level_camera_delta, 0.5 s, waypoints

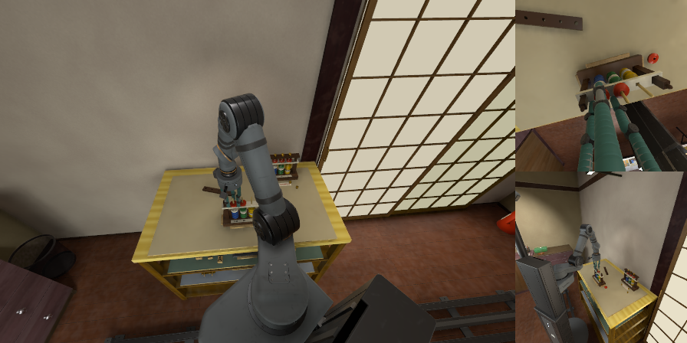R -112 709 520, 0 100 0, 83 0 55, 38. Base. Camera 866, 0 70 71, 100 0 0

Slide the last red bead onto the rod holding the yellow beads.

R501478500500500500500 B500500500
